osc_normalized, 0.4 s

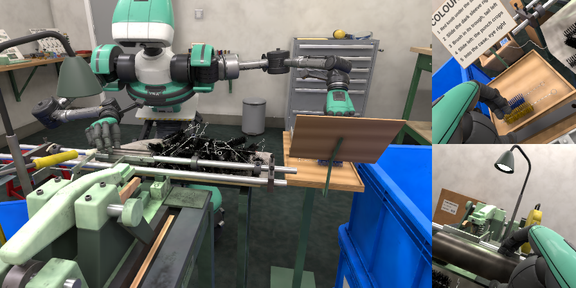R 638 14 765, 60 37 -71, 78 -7 63, 42, tips 16 20 124, 24 73 125, 7 79 125, -10 41 61, -21 40 55. L 473 638 776, -1 -1 -100, -100 9 1, 27, tips 15 -26 124, 24 -68 125, 6 -68 126, -10 -40 66, -22 -39 59. Base. Camera 1318 376 1092, -92 -10 -39, -10 99 -1

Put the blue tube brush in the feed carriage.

[0.000, 0.000, 0.000, 0.000, 0.000, 0.000, 0.44, 0.000, 0.000, 0.000, 0.000, 0.000, 0.000, 0.000, 0.000, 0.000, 0.000, 0.000, 0.000, 0.000, 0.000, 0.000, 0.332, -0.030, -0.001, 0.000, 0.000, 0.000, 0.44, 0.000, 0.000, 0.000, 0.000, 0.000, 0.000, 0.000, 0.000, 0.000, 0.000, 0.000, 0.000, 0.000, 0.000, 0.000, 0.000, 0.000, 0.000]
